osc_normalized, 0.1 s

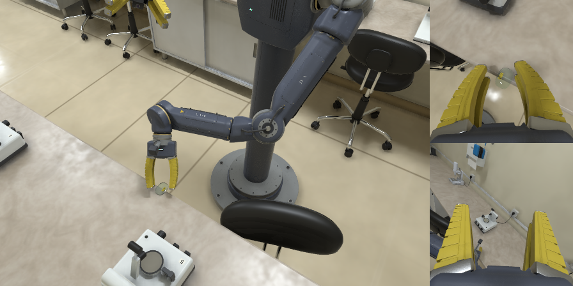R 541 -111 1303, 70 71 -7, 69 -65 32, 110. L 666 14 789, 55 44 -71, 63 -78 0, 53. Camera 1006 538 1711, -50 -42 -76, -65 76 0

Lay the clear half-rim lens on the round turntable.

[0.000, 0.000, 0.000, 0.000, 0.000, 0.000, -1.00, -0.001, -0.005, -0.002, 0.000, 0.002, -0.102, 0.05]
